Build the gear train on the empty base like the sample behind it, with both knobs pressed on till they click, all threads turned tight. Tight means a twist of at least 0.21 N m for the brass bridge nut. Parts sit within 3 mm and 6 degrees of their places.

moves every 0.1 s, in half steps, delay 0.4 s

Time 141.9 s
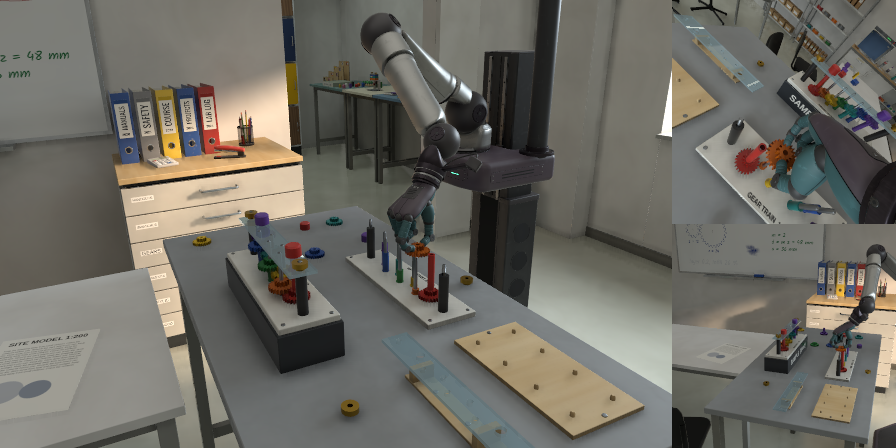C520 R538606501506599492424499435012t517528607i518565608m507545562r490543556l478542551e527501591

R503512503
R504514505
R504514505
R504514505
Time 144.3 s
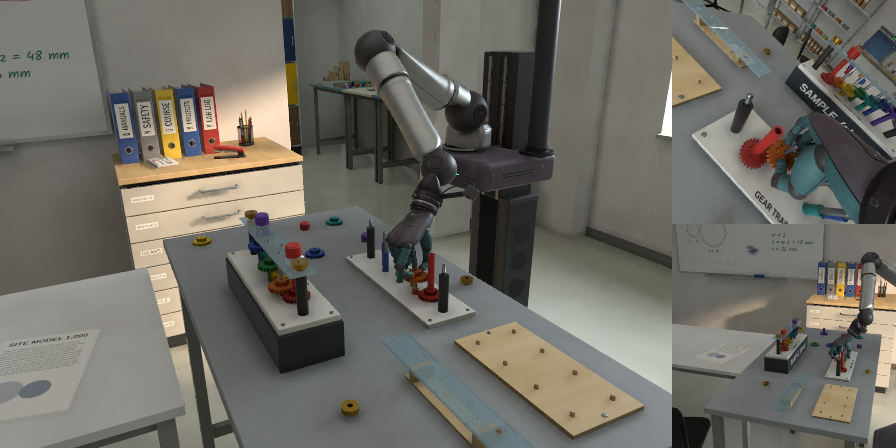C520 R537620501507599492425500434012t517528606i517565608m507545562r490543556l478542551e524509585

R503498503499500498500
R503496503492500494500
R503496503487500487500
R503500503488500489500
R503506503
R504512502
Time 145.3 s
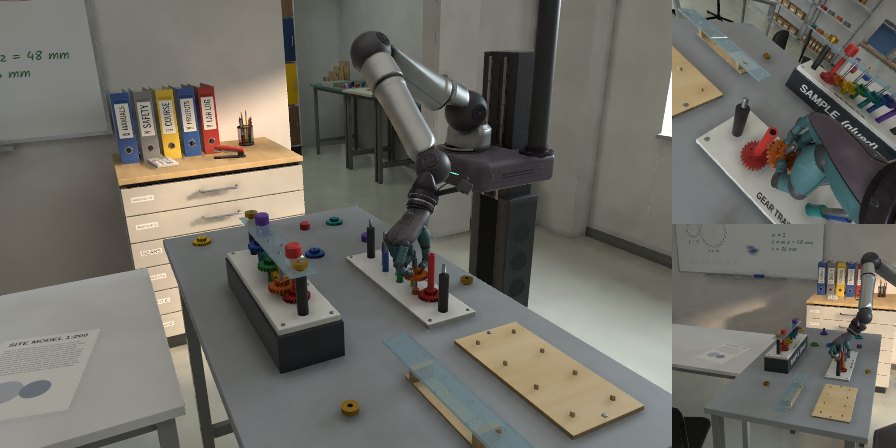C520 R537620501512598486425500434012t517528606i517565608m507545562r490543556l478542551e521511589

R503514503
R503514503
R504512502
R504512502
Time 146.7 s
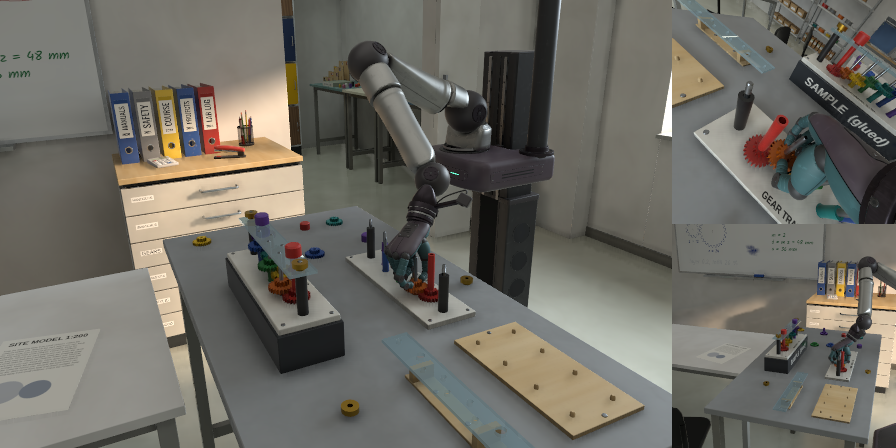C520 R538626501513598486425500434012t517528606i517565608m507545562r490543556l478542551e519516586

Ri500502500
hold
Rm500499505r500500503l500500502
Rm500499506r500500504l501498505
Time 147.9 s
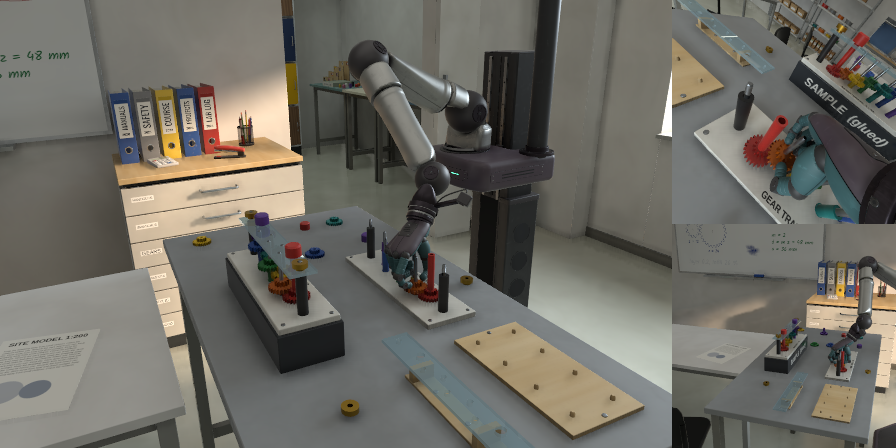C520 R537626501513598486425500434018t517524606i517570608m506544572r490541564l479539558e519515587

R500456503e508470516
R500424503t500499500i499502499l501500500e519444529
R501398504e531426537
R492396509500502500500t500499500
R477414519500506500500
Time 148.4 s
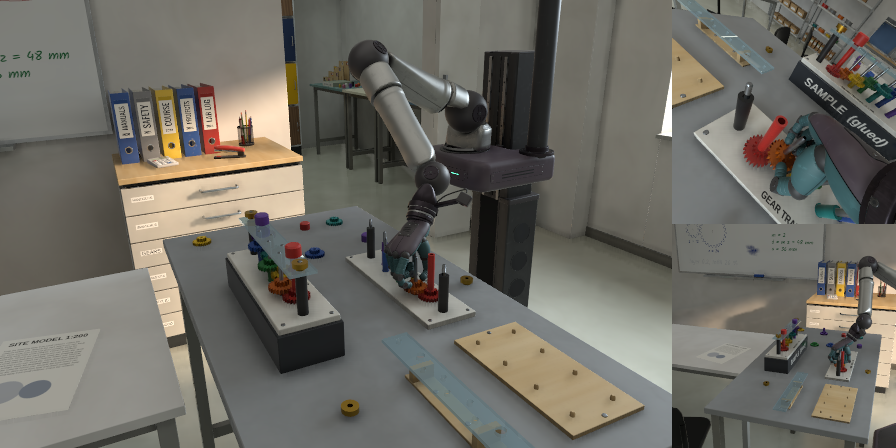C520 R537624501512598486425500434018t517524606i517570608m507544574r490541566l478539559e520513588

R450444537500510500500
R426470554500516500500
R404490570501520502500
R394502576503524500500e489492559
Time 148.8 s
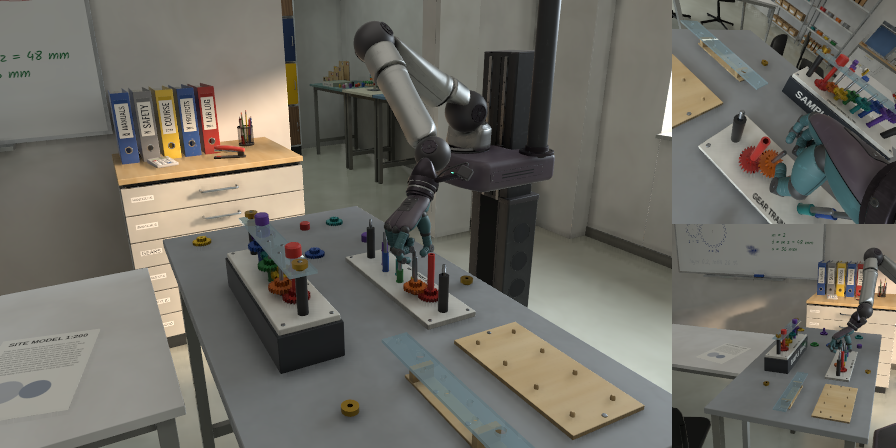C520 R537608502512598486424500434020t517523606i517572607m507544574r490540566l479539559e526500595

R392508577503524500500
R390510577501524502500
R391510578501522502500
R391508578501524502500
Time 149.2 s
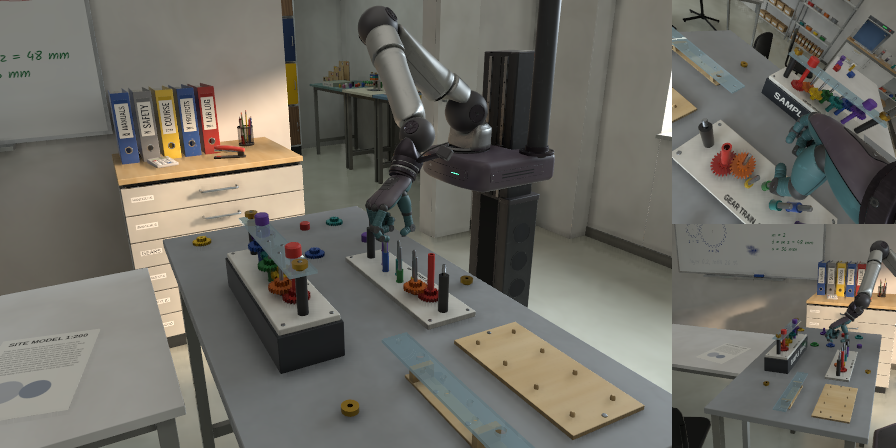C520 R523602511510598485418500442020t517523606i517572607m507544574r490540566l479539559e526495606

R392508577501524502500e489506546
R392510577501524502500e488510542
R391510576501524502500e485514538
R392510577501524502500e486514533
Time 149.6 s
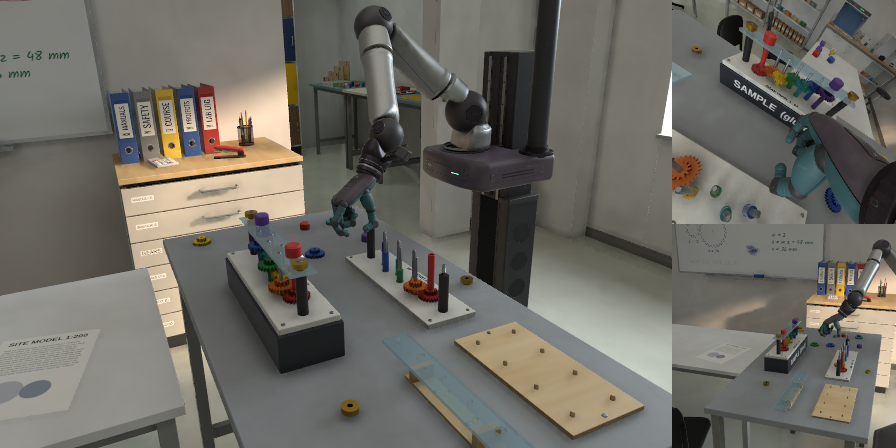C520 R503604525508599485411500455020t517523606i517572607m507544574r490540566l479539559e524495615

R392510577504524502500e486516530
R392510577503524500500
R391508576503522500500
R391508576501524502500
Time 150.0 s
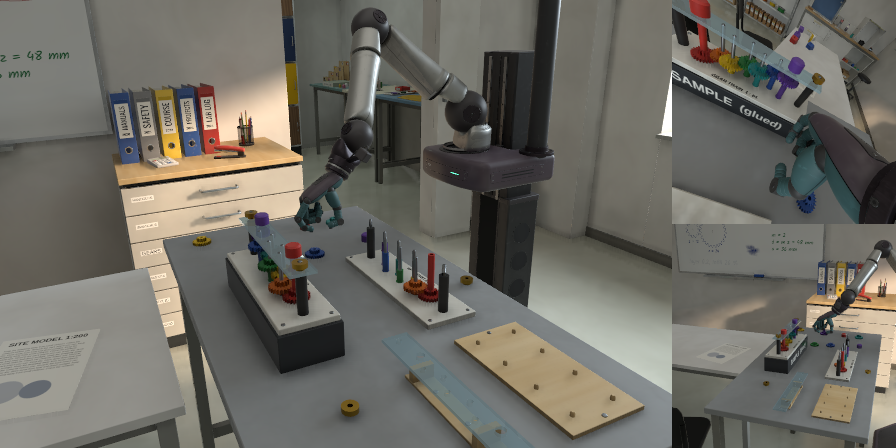C520 R483606538505599485405500469020t517523606i517572607m507544574r490540566l479539559e522497622

R391508576501524502500
R392510577501524502500
R391510576503524500500
R392510577503524500500
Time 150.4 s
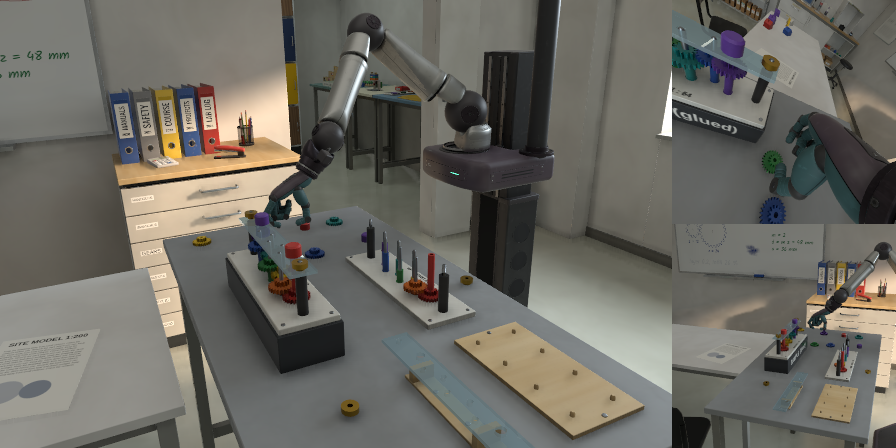C520 R463608552503599486401501483020t517523606i517572607m507544574r490540566l479539559e519500627

R391508576503524500500
R391508576501522502500
R391508576501524502500
R393510574501524502500
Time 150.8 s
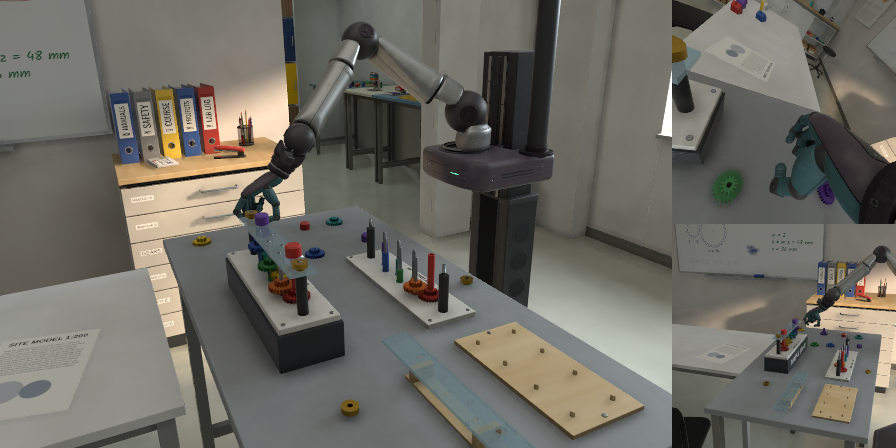C520 R443610565501599487400501498020t517523606i517572607m507544574r490540566l479539559e515507630

R395512575504524502500
R399520572504522502500
R417530559501518502500
R442540540501512502500
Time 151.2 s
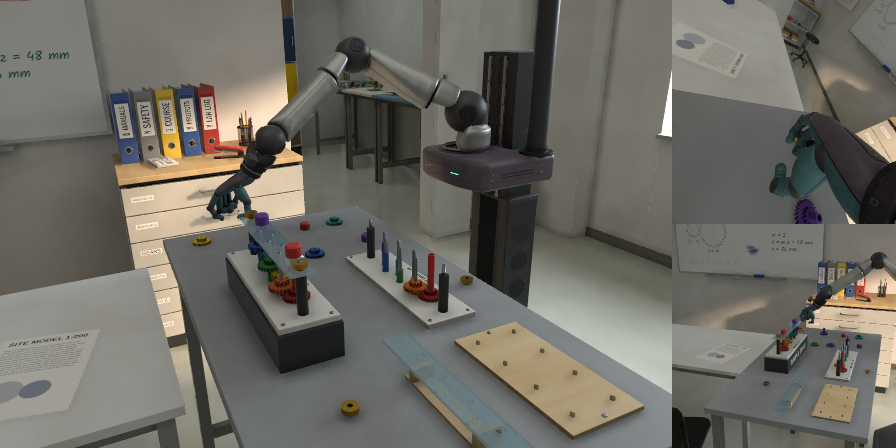C520 R423612579499599488401501513020t517523606i517572607m507544574r490540566l479539559e510517633

R471536522501508502500
hold
hold
R501498502
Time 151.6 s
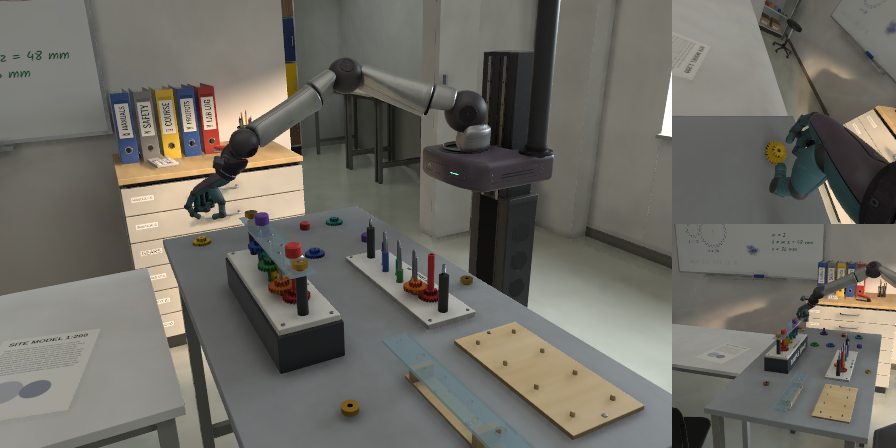C520 R405617591498599489403501525020t517523606i517572607m507544574r490540566l479539559e505531632

hold
hold
hold
hold
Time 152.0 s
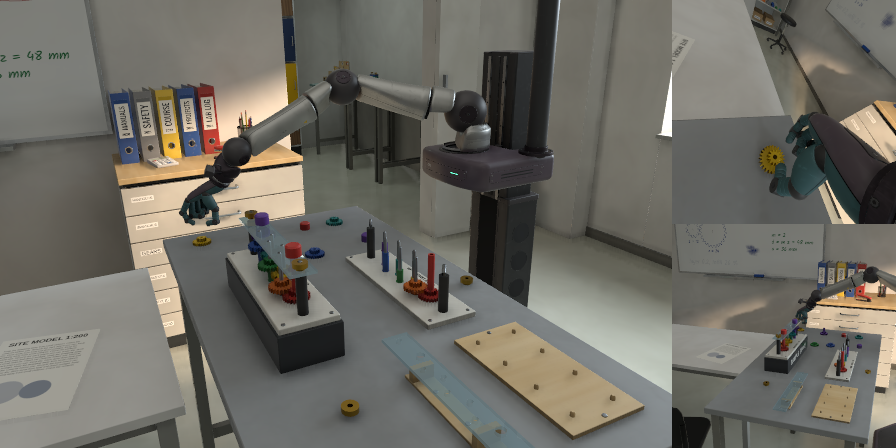C520 R403621593497599490404500527020t517523606i517572607m507544574r490540566l479539559e504534631

R504498499
hold
R503498497
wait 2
R503498500
hold
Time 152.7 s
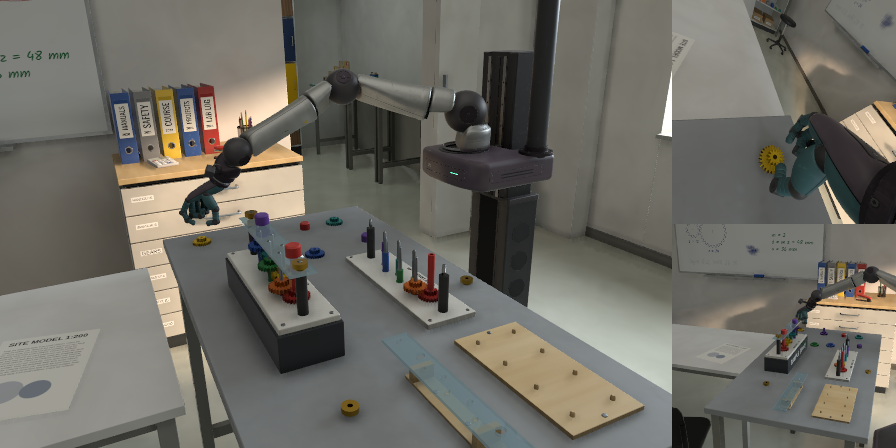C520 R403621592497599490404500527020t517523606i517572607m507544574r490540566l479539559e504534631

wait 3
R500508503500508500500
R498518504500514500500
R495532504500518500500
R497540503498516501500
R500548503500512500500
R501544502t501505500i501495500
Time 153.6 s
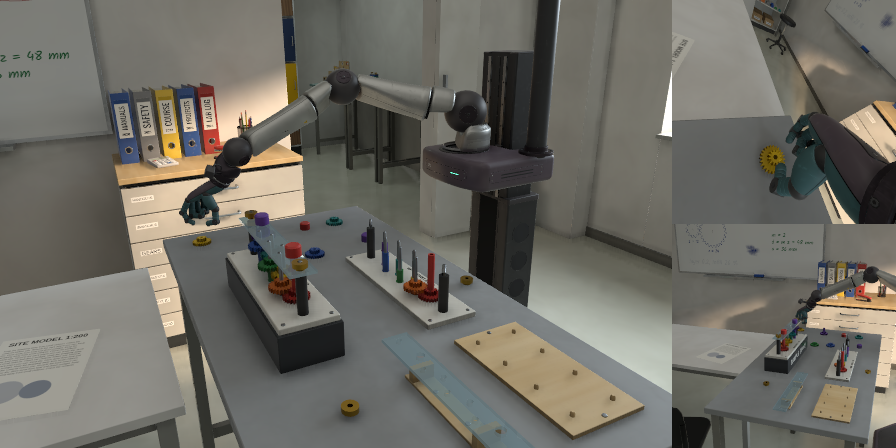C520 R403621593497599490405500530020t517523606i517572607m507544574r490540566l479539559e504535630

R502532499i501490500
R501516502i501496500
Ri500496500
Rt499498500i500499500
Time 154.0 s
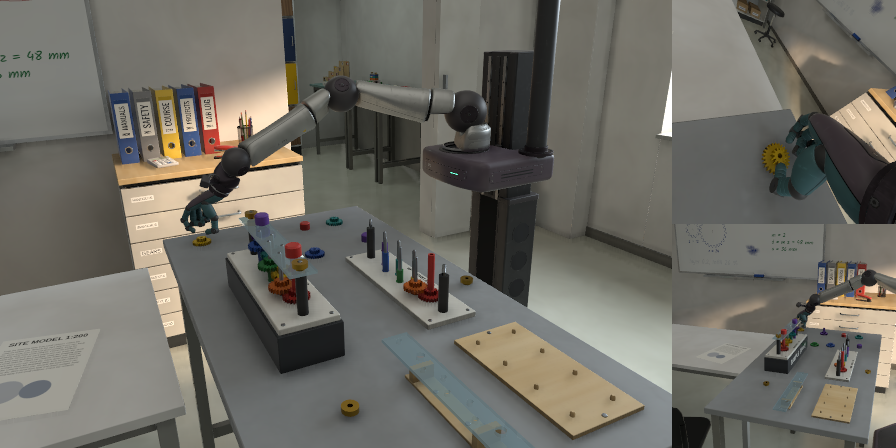C520 R402629593496599490408500538020t517523606i517572607m507544574r490540566l479539559e502541626

Rt499500499i500496499m500500498r500500498l500500499
Rt500503499i501496498m500500497r500500497l500500497
Rm500500497
R503496500t501505499i501495499m500500497r500500497
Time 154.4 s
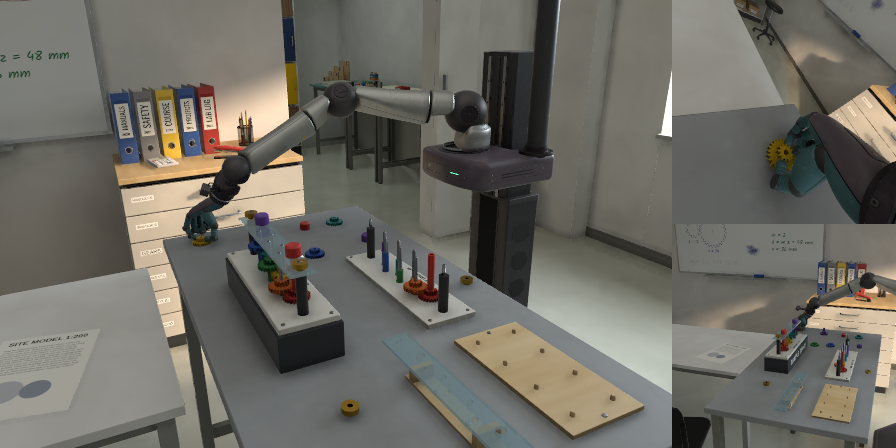C520 R402632593496599490408500539013t518527606i517565607m507544574r490540566l479539559e502542626

R503474500m500500497r500500497l501501498
R506450498i501493498m500500497l501501498
R524432488498504501500m500500497r500500497l501501498
R548432473500506500500m500500497l500500498
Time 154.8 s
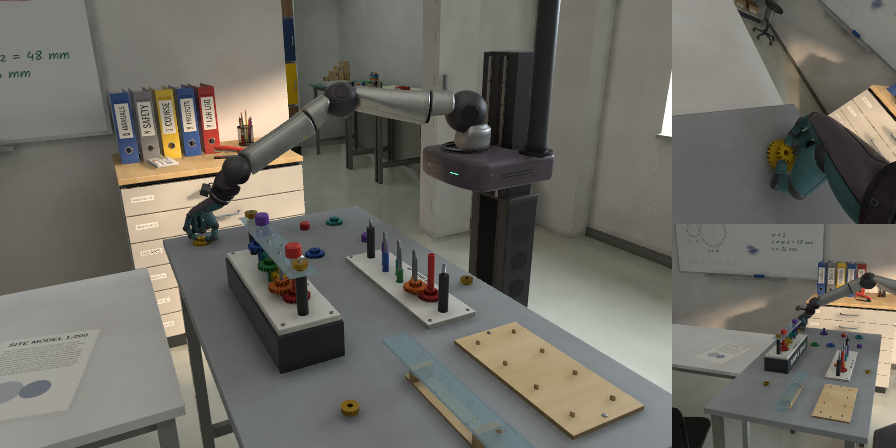C520 R402632593496599490408500539012t518527606i518565607m507544571r490540563l479539557e502542626

R576446454500512500500m500500497r500501497l500500498
R597460442500516500500
R611472433500518500500m500500497l500501498
R615476432500520500500t499503498m500501498r499501498
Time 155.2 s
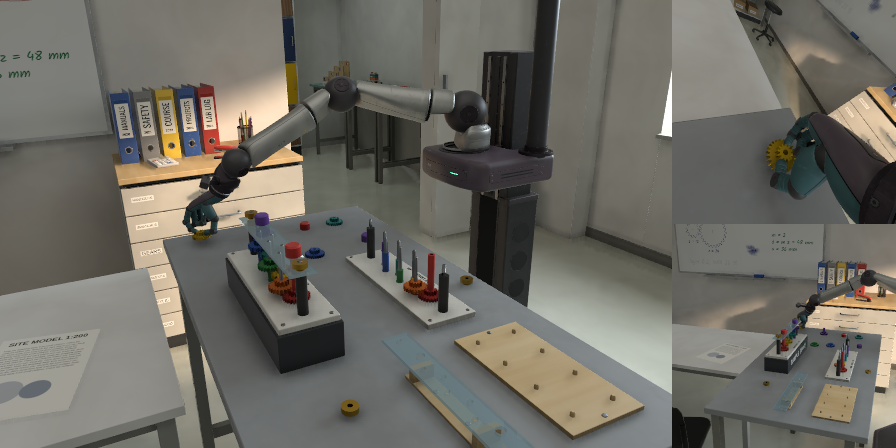C520 R404624592495599490408500540011t518528606i518565608m507544568r490540560l479540554e504533627

R617480431502520499500
R615480432502520499500
R615482432500518497500m500501499r500502499l500501499
R615480432499518498500
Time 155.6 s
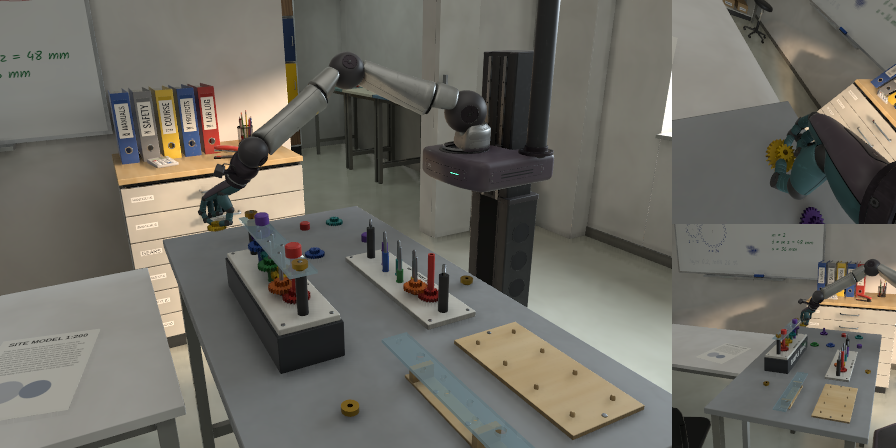C520 R421617581494599490412499548011t518528606i518565608m507544564r491541558l479541552e509518622

R616480429499520498500
R616480429500520500500
R616482429502520499500
R615482432502518499500
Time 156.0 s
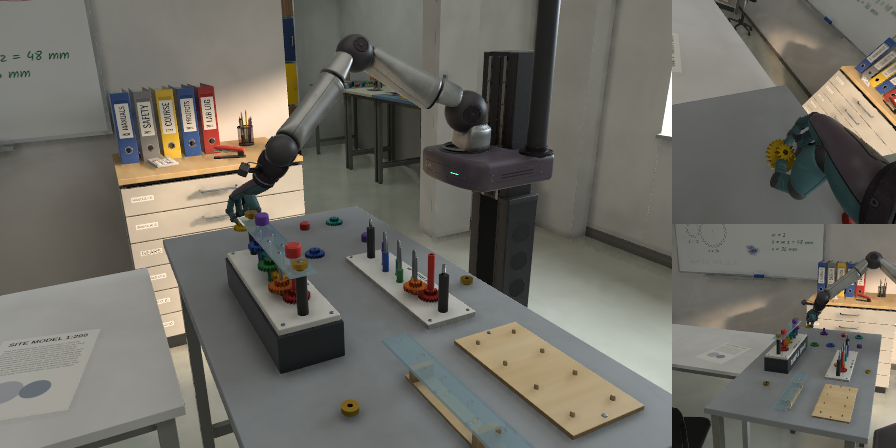C520 R441614569493599491419500559012t518528606i518565608m507545563r490542556l478542551e514509614

R615482432500518497500
R615480432499518498500
R615480432500520500500
R614480433500520500500
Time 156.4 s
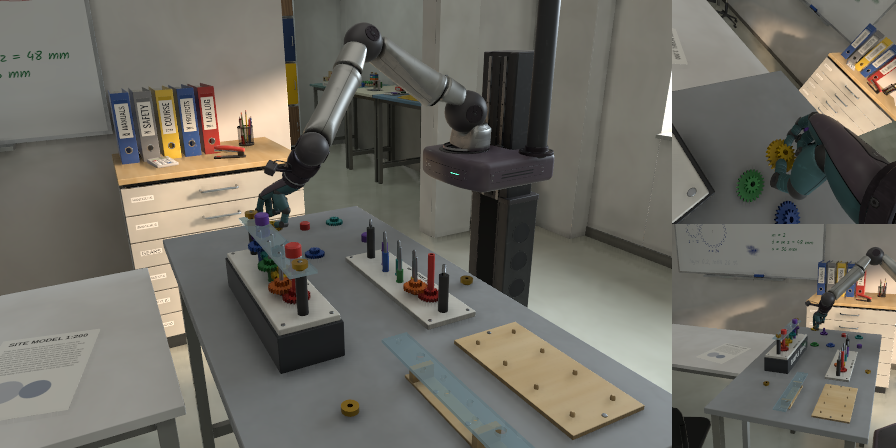C520 R462610556492599492427499568012t518528606i518565608m507545563r490543556l478542551e520504604

R614480433500520500500
R614480433499520498500
R615480432500518497500
R614480433502518499500
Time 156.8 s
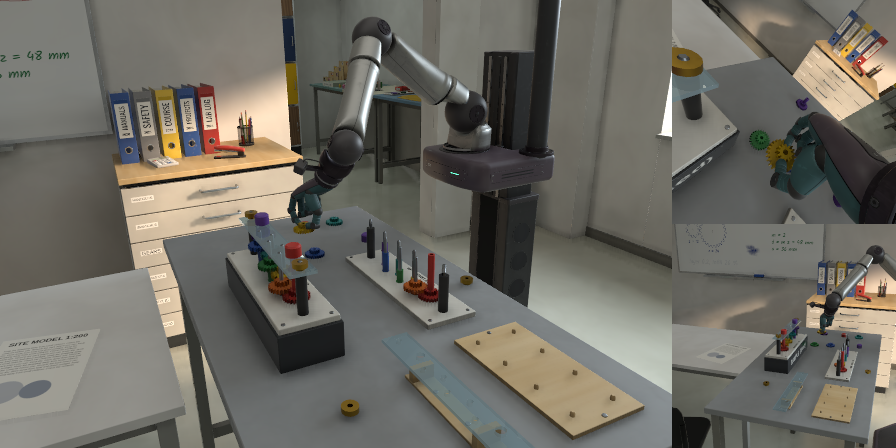C520 R482607544491599493435500576012t518528606i518565608m507545563r490543556l478542551e525502594

R614480433500518500500
R614482433500520500500
R615482435499520498500
R612484435499520498500
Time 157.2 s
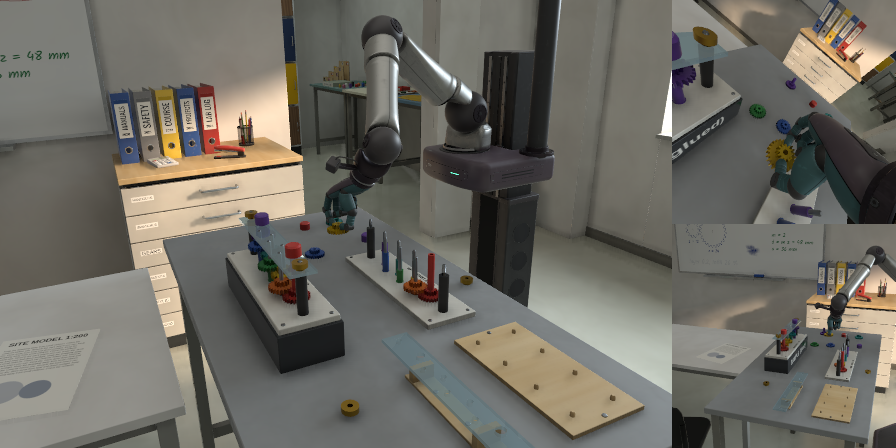C520 R503604531491599494445500584012t518528606i518565608m507545563r490543556l478542551e530503584

R602494441500516500500
R587510451500514500500
R557526468
R531536484499506498500
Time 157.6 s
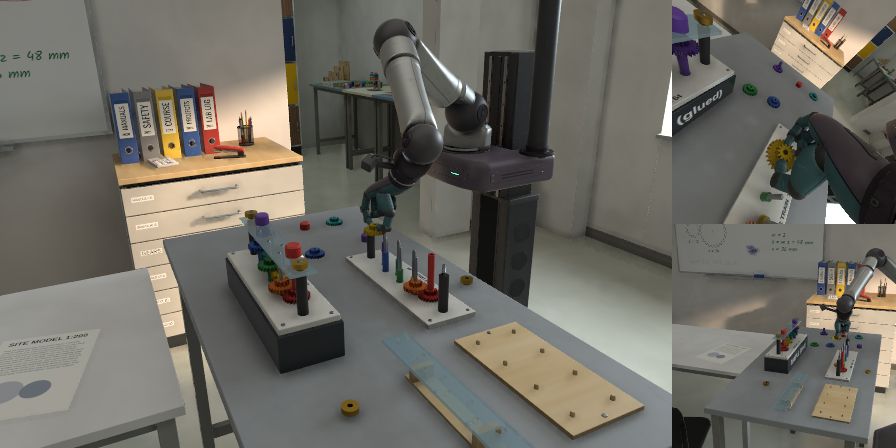C520 R523600519490599495456500590012t518528606i518565608m507545563r490543556l478542551e537506572

R512526495
R506512500
hold
hold
